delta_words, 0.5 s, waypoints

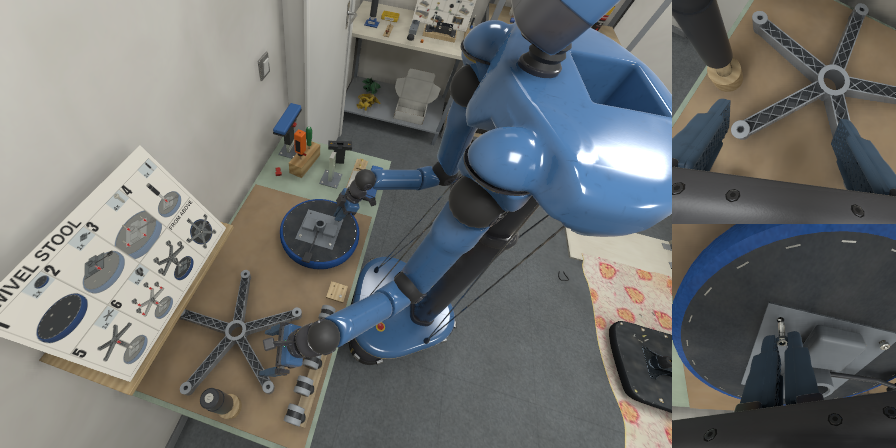R 80 1022 750, -36 93 -7, 21 1 -98, 9. L -121 904 196, -64 77 0, 1 0 100, 94. Base. Camera 1129, 6 82 57, 100 -7 0

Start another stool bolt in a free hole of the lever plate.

R down 17 tipnear 1 tipleft 1 close 9 L right 0 B500500500
